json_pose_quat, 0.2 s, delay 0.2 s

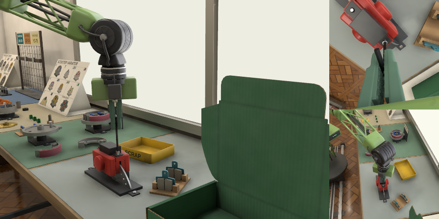R 1029 -87 152, 0 0 -100, 95 31 0, 4. Base. Camera 1286 -922 395, -15 97 -21, 99 15 -2
{"arm": {"position": [1.029, -0.087, 0.152], "rotation": [0.000, -0.588, -0.809, 0.000], "gripper": 0.004}, "base": [0.000, 0.000, 0.000]}

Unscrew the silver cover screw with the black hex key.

{"arm": {"position": [1.026, -0.088, 0.152], "rotation": [0.002, -0.362, -0.932, 0.000], "gripper": 0.000}}
